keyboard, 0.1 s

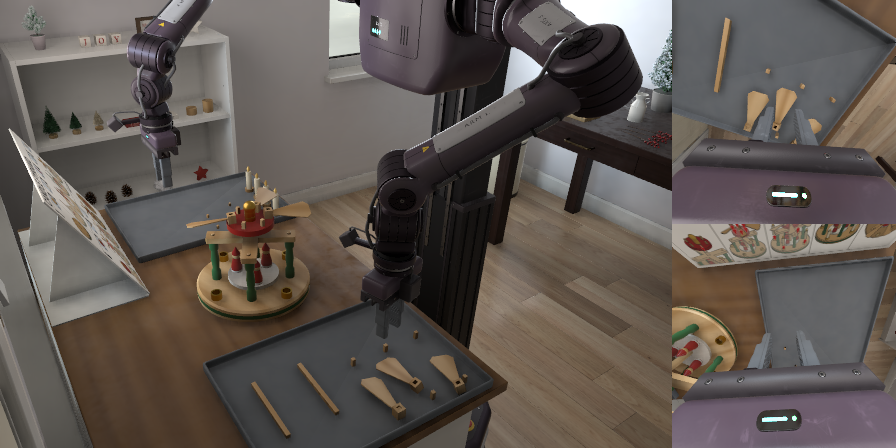R -383 577 1199, 0 100 0, -55 0 84, 34. L 103 643 773, 0 100 0, 63 0 77, 29. Base. Camera 747, 1 50 87, 100 -2 0

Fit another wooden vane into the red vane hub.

L> d12 f8 s14 e3
